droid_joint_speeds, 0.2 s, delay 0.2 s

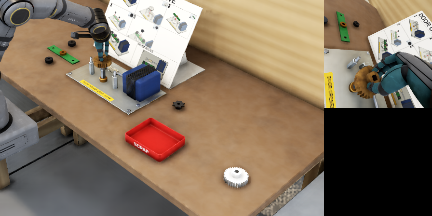R joints 53 24 50 108 18 31 -62, 511 7 108, 0 0 -100, 78 63 0, 21, tips 13 22 104, 21 56 105, 5 54 105. Torso joints 536. Base. Camera -460 -1306 1058, 56 58 -58, 73 -68 2

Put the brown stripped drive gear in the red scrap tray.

[0.46, -0.13, 0.00, 0.04, 0.19, 0.21, -0.25, 0.93, 0.000, 0.000, 0.000, 0.000, 0.000, 0.000, 0.000, 0.000, 0.000, 0.000, 0.000, 0.000, 0.00]
